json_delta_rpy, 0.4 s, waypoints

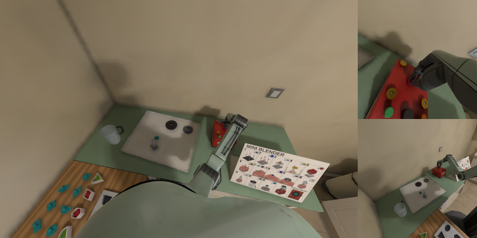R 412 -621 168, 6 -7 -100, 65 -76 9, 2, tips 19 46 149, 31 67 150, 8 67 150, -13 48 80. Base. Head -29 49. Camera 98 -38 893, 57 -31 -76, -48 -88 0

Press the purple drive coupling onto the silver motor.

{"arm": {"position": {"x": -0.3, "y": 0.5, "z": -10.1}, "grip": 0.00, "thumb": {"thumb_x": 1.1, "thumb_y": 9.8, "thumb_z": -2.9}, "index": {"index_x": -1.0, "index_y": -6.0, "index_z": -1.5}, "middle": {"middle_x": 0.0, "middle_y": -6.5, "middle_z": -2.2}, "ring": {"ring_x": 0.0, "ring_y": 0.0, "ring_z": -2.5}}}
